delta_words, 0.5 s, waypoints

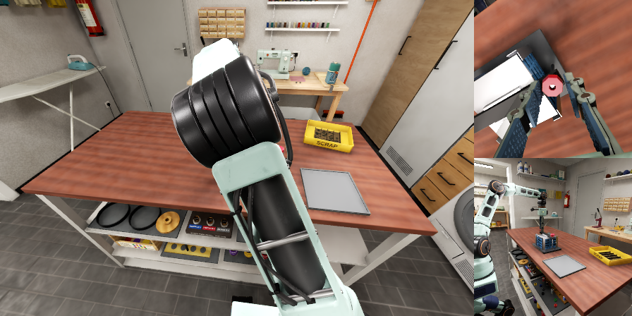R -28 369 522, 0 100 0, -93 0 38, 37. Base. Head 6 40. Camera 521, 0 64 77, 100 0 0

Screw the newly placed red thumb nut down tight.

R up 1 ccw 64 B500500500 E499500
